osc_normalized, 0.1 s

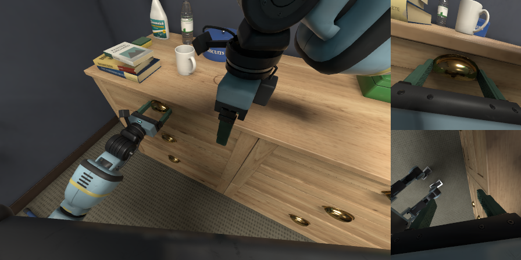R 416 -54 975, 0 0 -100, 92 -40 0, 86. L 627 186 799, 92 -38 0, -38 -92 0, 92. Base. Head 4 53. Camera 218 5 1200, 61 5 -79, 7 -100 0

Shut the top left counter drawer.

[0.000, 0.000, 0.000, 0.000, 0.000, 0.000, -0.56, 0.000, 0.000, 0.000, 0.000, 0.000, 0.000, -0.49, 0.000, 0.000, 0.000, 0.000, 0.000]
